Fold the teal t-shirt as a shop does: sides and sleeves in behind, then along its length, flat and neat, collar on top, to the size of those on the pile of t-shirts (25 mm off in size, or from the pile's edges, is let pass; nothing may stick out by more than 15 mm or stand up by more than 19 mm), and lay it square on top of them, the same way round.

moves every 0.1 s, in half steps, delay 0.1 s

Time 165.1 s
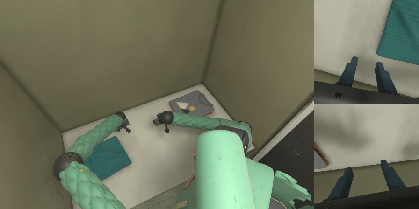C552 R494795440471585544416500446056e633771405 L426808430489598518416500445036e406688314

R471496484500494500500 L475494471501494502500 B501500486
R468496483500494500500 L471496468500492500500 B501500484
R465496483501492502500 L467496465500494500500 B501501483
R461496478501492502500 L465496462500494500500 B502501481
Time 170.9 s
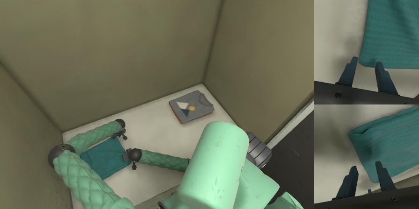C552 R435835391457583535417479448036e582808352 L411835428472596507417480447036e388703332

R503498501 L503498501
R505498504 L505498502
hold
hold
hold
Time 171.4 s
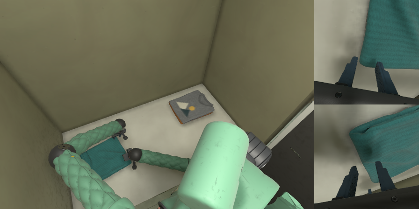C552 R435835392457583535417479448036e583808352 L411835429472596507417480447036e389704333

R499514498 L498514496
R496532497 L495532496
R496538497e492498507 L497538495e520534512
R498532496 L500532496
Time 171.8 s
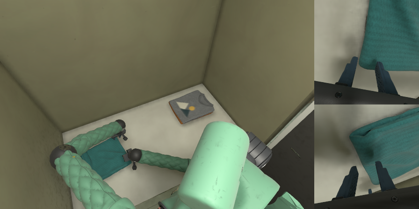C552 R435838391457583535417479448036e582808352 L410839428472596507418480447036e389706333

R499526498 L499524498
R501520497 L503522496
R502518499 L502518499
R502516499 L502514499
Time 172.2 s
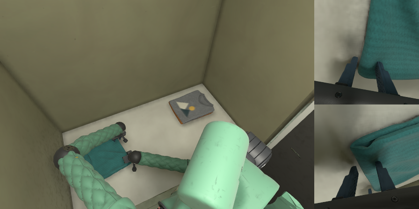C552 R434845391457583535417479448036e583808352 L410845428472596506418480447036e391710333

R502512499 L502512499
R502508499 L501508497
L502504499
hold
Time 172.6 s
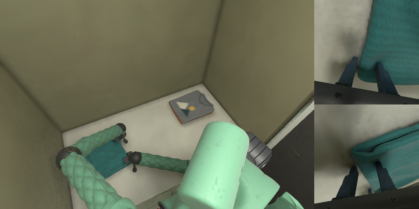C552 R434848391457583535417479448036e583809351 L410849428472596507417480447036e392713334

hold
L501498497
hold
hold
hold
L501498497
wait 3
R498498496497500504490 L498498496497500504490
